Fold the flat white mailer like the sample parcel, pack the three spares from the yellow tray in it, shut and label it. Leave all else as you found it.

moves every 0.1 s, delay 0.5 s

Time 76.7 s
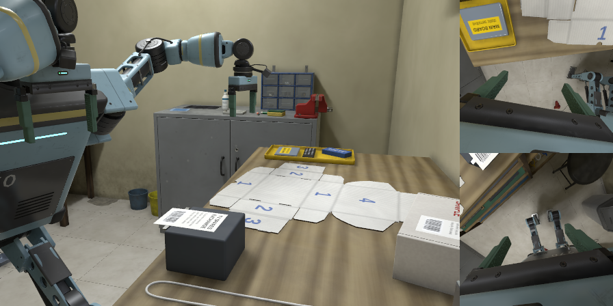C514 R420534424499600504436502423110e402514356 L511546576499600500440500420110e433496577

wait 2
L501501498500501500500
L503503495499502499500
L505505492498504498500e501510505
L508507488498505497500e502515507
L510508484497506496500e504518507
L513507480497508494500e505520507
L514507476497509493500e507522507
L514509469495508494500e511525506
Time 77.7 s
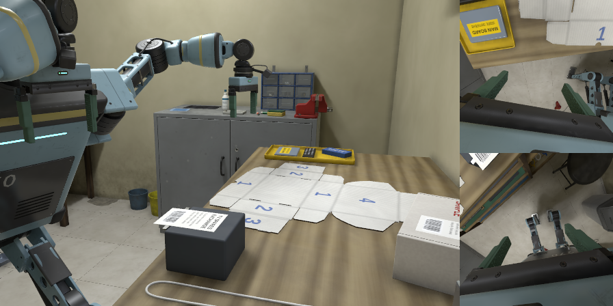C514 R420534424499600504436502423110e402514356 L512547574501600499438500422110e434497578

L513514460493505497500e515529504
L512516452491503499500e521531501
L510515445491502500500e526531497
L508511439491503501500e529530493
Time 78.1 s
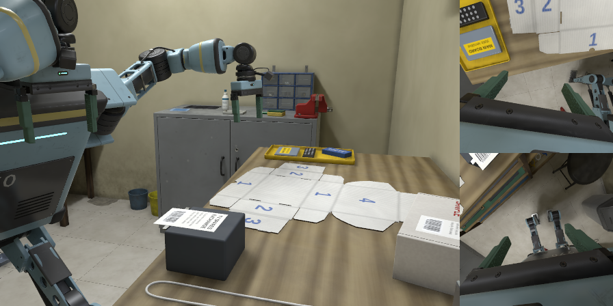C514 R420534424499600504436502423110e402514356 L517551565509599494429502429110e436506581

L506506434491503501500e531526489
L501502428492502503500e535524484
L493502424493500507500e539521479
L485501423495498510500
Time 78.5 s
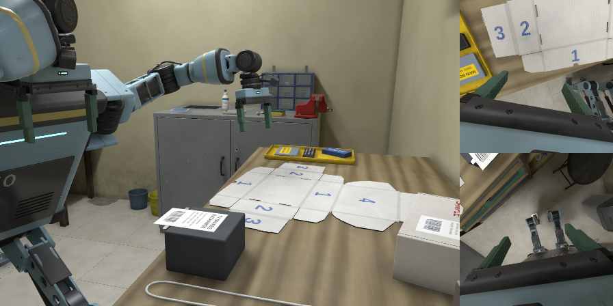C514 R420534424499600504436502423110e402514356 L522557545511598482425496434110e445519581

L479497425498498510500
L474493430501498509500
L472489437504498507500
L470487444506498505500
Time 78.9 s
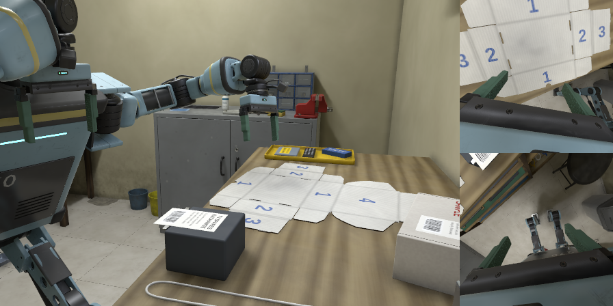C514 R420534424499600504436502423110e402514356 L522559514505595471424484437110e460530574

L469487452507497503500e526486465
L470488461509496502500
L471488469509495501500
L474492475509495500500
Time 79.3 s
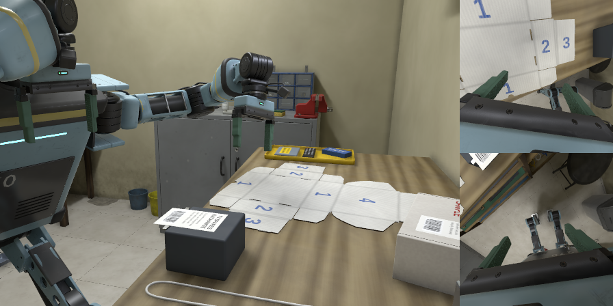C514 R420534424499600504436502423110e402514356 L511556484494596472429476434110e476534559

L478493482509495498500
L481494487508495497500
Re499500500 L484494490507496497500e494453495
L488495493505497497500e492453499
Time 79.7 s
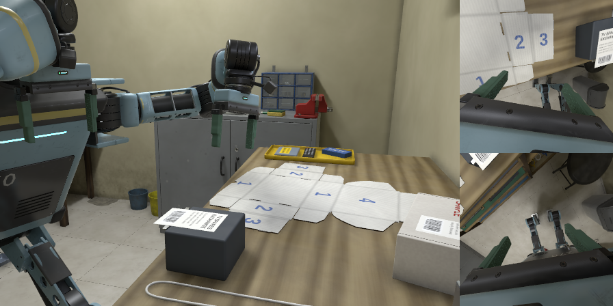C514 R419534424499600504436502423110e402514356 L497550466492598484433483427110e487529543

L490494496504496498500e493464499
L494497497503498499500e498485496
hold
L500500500500500500500
